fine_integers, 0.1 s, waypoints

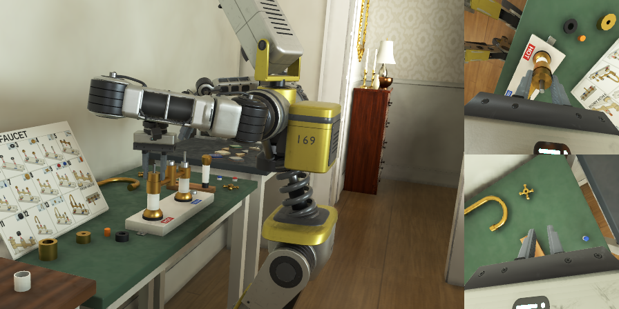R 489 -400 183, 41 -11 -91, -26 -97 0, 24. L 350 83 154, 0 0 -100, 96 29 0, 35. Base. Camera -290 1269 502, 32 -92 -20, -94 -34 6
48858,-39987,18316,29856,-3958,6572,2382,34978,8306,15430,-18652,-25276,45,3541,0,0,0

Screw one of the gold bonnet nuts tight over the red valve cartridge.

48870,-40022,18305,29857,-3959,6573,2382,34994,8370,15483,-18432,-25447,-87,4841,26,-2,5
